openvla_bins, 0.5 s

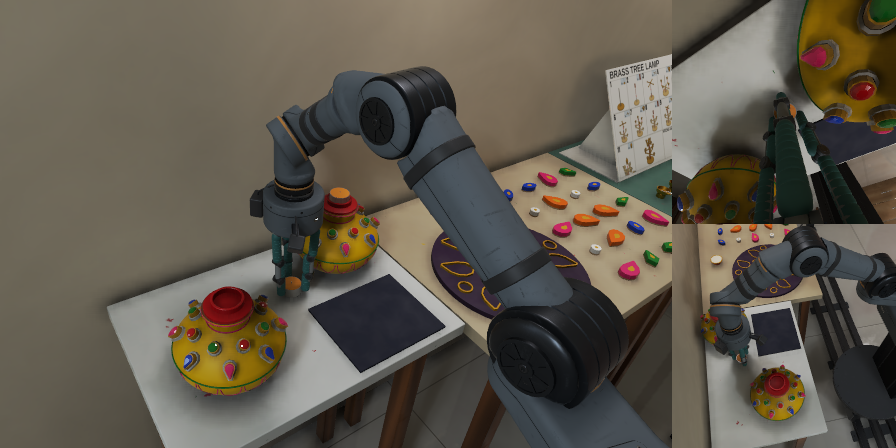R -82 106 933, -7 80 59, 65 -41 64, 37. Base. Camera 1426, 7 -80 -59

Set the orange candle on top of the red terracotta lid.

118 104 73 128 128 128 66 128 128 128
